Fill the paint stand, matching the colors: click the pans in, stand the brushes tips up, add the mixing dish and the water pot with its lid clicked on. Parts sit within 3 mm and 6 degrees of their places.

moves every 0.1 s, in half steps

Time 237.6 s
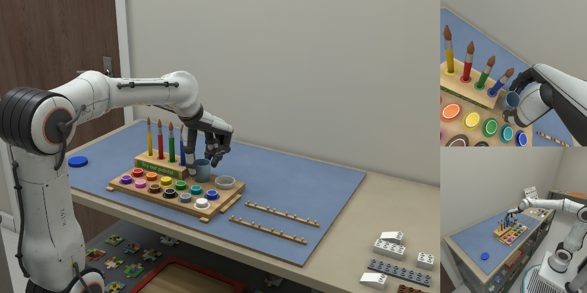C524 R487651564499600502557499582059t521526677i534606678m509606678r486557588l469556581e423573444

Rt500501500r500500503l501498504
Rr499500503l501500502
Rr499500503l501500502
Rr500500503
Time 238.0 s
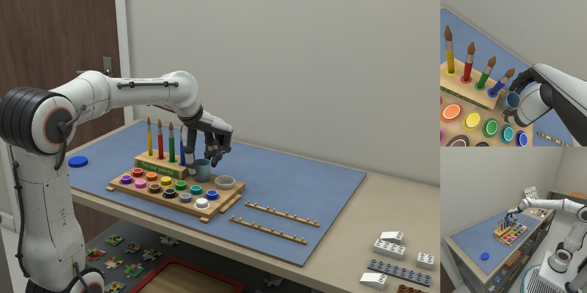C524 R487651564499600502557499582058t522527677i533606678m509606678r486557591l470556584e423573444

R501492498r500500503
R499482498
R498466499
R494452500
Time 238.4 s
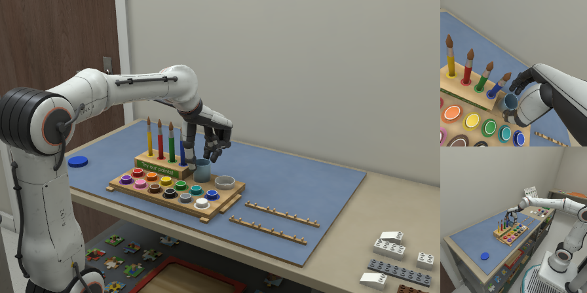C524 R486646564499600502557499582058t522527677i533606678m509606678r486557594l470556584e423573443

R485432504t500495500i500505500m500505500
R472416510500498500500t500493500i500507500m500506500
R458412514m500505500
R443418519498498501500i500502500
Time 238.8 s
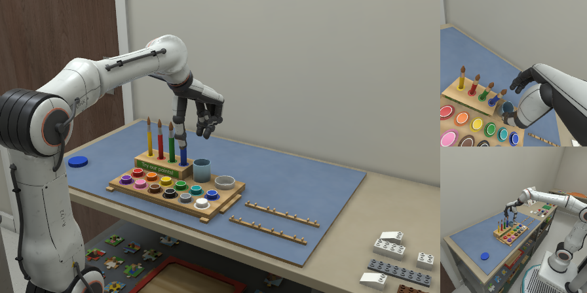C524 R479628567499600502557498582071t521520677i533613678m509612678r486557594l470556584e422573442

R430430524498498501500
R420444527
R413458530500498500500
R407468531500496500500
